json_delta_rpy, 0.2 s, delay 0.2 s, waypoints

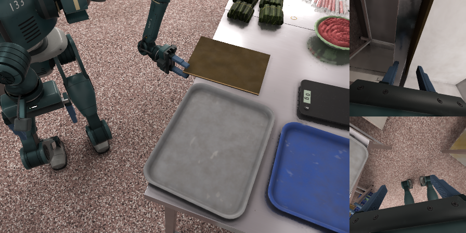R 479 44 237, 0 0 -100, 0 -100 0, 110. L 254 535 4, 91 42 2, -2 -1 100, 45. Camera 943 154 833, -51 25 -83, 42 91 2

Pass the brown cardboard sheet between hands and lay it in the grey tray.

{"right": {"position": {"x": 0.0, "y": -0.1, "z": -0.1}}, "left": {"position": {"x": 0.1, "y": 0.9, "z": -0.5}, "rotation": {"roll": -0.3, "pitch": 0.1, "yaw": 0.0}}}
